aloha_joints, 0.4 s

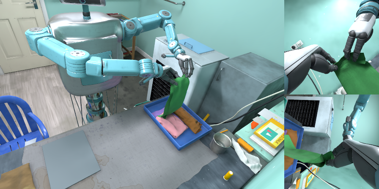R joints 94 -15 -96 58 -49 23 81, 469 309 336, 53 59 -61, -65 74 16, 0, tips 14 38 126, 21 51 126, 2 55 128. L joints 55 104 -69 127 -45 -16 138, 469 384 358, 68 -20 -71, -70 13 -71, 0, tips 17 -38 125, 23 -52 126, 2 -47 125. Torso joints 376. Base. Camera 945 -253 814, -62 46 -64, 53 84 9
[0.962, 1.814, -1.197, 2.223, -0.792, -0.278, 2.404, 0.00, 0.017, -0.038, 0.125, 0.023, -0.052, 0.126, 0.002, -0.047, 0.125, 1.645, -0.257, -1.671, 1.017, -0.859, 0.401, 1.411, 0.00, 0.014, 0.038, 0.126, 0.021, 0.051, 0.126, 0.002, 0.055, 0.128, 0.376, 0.000, 0.000, 0.000]

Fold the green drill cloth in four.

[1.008, 1.925, -1.189, 2.290, -0.778, -0.209, 2.438, 0.00, 0.018, -0.065, 0.114, 0.019, -0.032, 0.116, 0.005, -0.039, 0.120, 1.699, -0.252, -1.632, 1.032, -0.811, 0.527, 1.435, 0.01, 0.018, 0.067, 0.113, 0.020, 0.034, 0.118, 0.005, 0.040, 0.121, 0.376, 0.000, 0.000, 0.000]
